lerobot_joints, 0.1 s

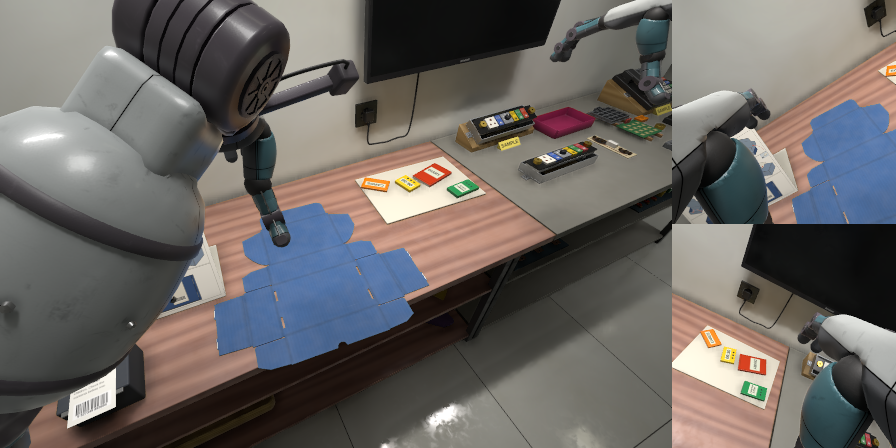R joints 20 110 13 117 90 -55 45, 639 -441 447, 3 9 -100, 99 -11 2, 119, tips 22 -45 130, 30 160 130, 6 160 131. L joints 89 49 -39 126 58 -106 54, 646 208 412, 0 0 -100, -100 0 0, 119, tips 21 45 130, 30 -160 131, 6 -160 131. Torso joints 465. Base. Camera 276 251 697, 67 -28 -69, -42 -91 -4
{"right_j1.pos": 20.3, "right_j2.pos": 110.2, "right_j3.pos": 12.6, "right_j4.pos": 116.9, "right_j5.pos": 89.8, "right_j6.pos": -54.6, "right_j7.pos": 44.7, "right_grip.pos": 100, "right_thumb_x.pos": 21.7, "right_thumb_y.pos": -44.8, "right_thumb_z.pos": 129.9, "right_index_x.pos": 30.0, "right_index_y.pos": 159.8, "right_index_z.pos": 130.5, "right_middle_x.pos": 5.6, "right_middle_y.pos": 160.1, "right_middle_z.pos": 131.4, "left_j1.pos": 89.2, "left_j2.pos": 49.3, "left_j3.pos": -39.1, "left_j4.pos": 125.8, "left_j5.pos": 58.0, "left_j6.pos": -106.4, "left_j7.pos": 54.2, "left_grip.pos": 100, "left_thumb_x.pos": 21.2, "left_thumb_y.pos": 44.6, "left_thumb_z.pos": 130.0, "left_index_x.pos": 29.9, "left_index_y.pos": -159.9, "left_index_z.pos": 130.6, "left_middle_x.pos": 5.7, "left_middle_y.pos": -159.9, "left_middle_z.pos": 131.4, "t1.pos": 464.6, "forward.pos": 0.0, "left.pos": 0.0, "turn_left.pos": 0.0}

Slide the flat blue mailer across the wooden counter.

{"right_j1.pos": 21.5, "right_j2.pos": 106.0, "right_j3.pos": 11.3, "right_j4.pos": 116.3, "right_j5.pos": 87.4, "right_j6.pos": -56.0, "right_j7.pos": 45.1, "right_grip.pos": 100, "right_thumb_x.pos": 21.7, "right_thumb_y.pos": -44.7, "right_thumb_z.pos": 129.9, "right_index_x.pos": 29.9, "right_index_y.pos": 159.8, "right_index_z.pos": 130.4, "right_middle_x.pos": 5.6, "right_middle_y.pos": 160.5, "right_middle_z.pos": 131.8, "left_j1.pos": 89.0, "left_j2.pos": 49.3, "left_j3.pos": -39.2, "left_j4.pos": 125.8, "left_j5.pos": 57.8, "left_j6.pos": -106.3, "left_j7.pos": 54.2, "left_grip.pos": 100, "left_thumb_x.pos": 21.3, "left_thumb_y.pos": 44.1, "left_thumb_z.pos": 130.2, "left_index_x.pos": 29.8, "left_index_y.pos": -159.9, "left_index_z.pos": 130.5, "left_middle_x.pos": 5.7, "left_middle_y.pos": -159.8, "left_middle_z.pos": 130.8, "t1.pos": 465.9, "forward.pos": -0.1, "left.pos": 0.3, "turn_left.pos": 0.0}
